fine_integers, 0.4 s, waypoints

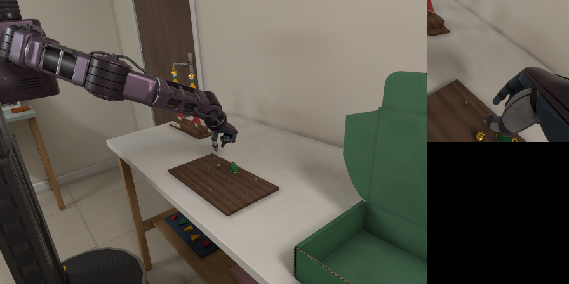R 530 -327 81, -9 25 -96, 95 32 0, 10, tips 13 23 104, 13 55 105, 5 37 62, -8 33 55, -18 33 50. Base. Camera 110 -1112 458, 42 83 -38, 87 -48 -9
53030,-32720,8137,-16936,-23707,-2254,963,1294,2343,10373,1306,5474,10498,523,3657,6247,-840,3328,5526,-1798,3275,4985,0,0,0

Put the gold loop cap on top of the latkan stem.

51980,-35956,5966,-16621,-24021,-2149,1141,1289,2226,10385,1276,5594,10507,519,3661,6278,-848,3320,5546,-1776,3265,5007,3,23,0
